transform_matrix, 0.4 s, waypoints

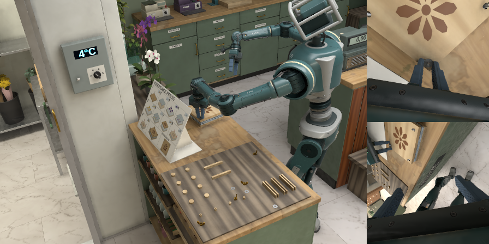R 526 -93 1069, -16 55 -82, 19 -80 -57, 110. L 559 237 929, 0 -1 -100, -100 -5 0, 18. Base. Camera -448 1700 2034, 52 -67 -54, -82 -57 -9
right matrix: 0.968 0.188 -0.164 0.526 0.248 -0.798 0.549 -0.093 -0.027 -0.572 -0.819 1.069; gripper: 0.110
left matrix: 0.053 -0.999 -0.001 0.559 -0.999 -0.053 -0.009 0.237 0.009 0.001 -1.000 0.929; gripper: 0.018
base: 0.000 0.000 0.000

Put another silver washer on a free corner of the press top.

right matrix: 0.968 0.188 -0.163 0.526 0.248 -0.798 0.549 -0.093 -0.027 -0.572 -0.820 1.069
left matrix: 0.061 -0.998 0.004 0.556 -0.998 -0.061 -0.015 0.240 0.015 -0.003 -1.000 0.936; gripper: 0.033
